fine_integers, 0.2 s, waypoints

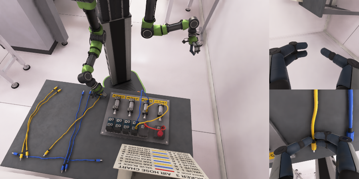R 345 -312 3, 0 0 -100, -68 -73 0, 5, tips 0 -13 130, 12 9 131, -12 11 132. L 383 479 199, 87 -17 -47, -44 21 -88, 31, tips 0 24 129, 12 -24 130, -12 -24 130. Base. Camera 963 -308 1073, -46 22 -86, 39 92 2
34492,-31199,310,29218,-11537,-70,538,0,-1280,13019,1151,867,13129,-1151,1069,13175,38336,47945,19920,-13043,17955,-9718,3069,0,2424,12938,1152,-2354,13015,-1151,-2355,13015,0,0,0

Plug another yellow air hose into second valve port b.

34469,-31170,2371,29211,-11538,-86,490,0,-1433,12938,1152,267,13029,-1152,1137,13035,38344,47918,19943,-13041,17954,-9720,3110,0,2435,12953,1152,-2382,13027,-1151,-2382,13027,11,10,1
